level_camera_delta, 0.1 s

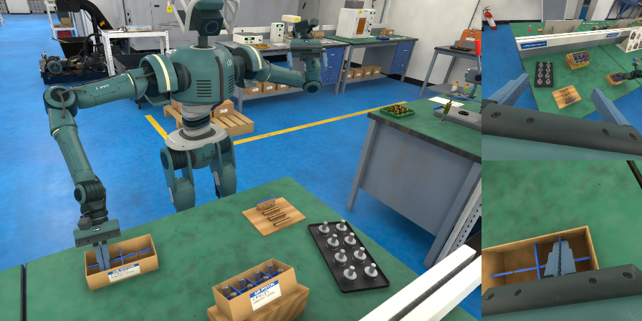R -343 682 561, 25 82 -52, -90 0 -43, 2. L 249 239 1082, 0 48 -88, -100 4 2, 110. Base. Camera 726, 2 51 86, 100 -4 0

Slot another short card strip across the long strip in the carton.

R501503500500500500498
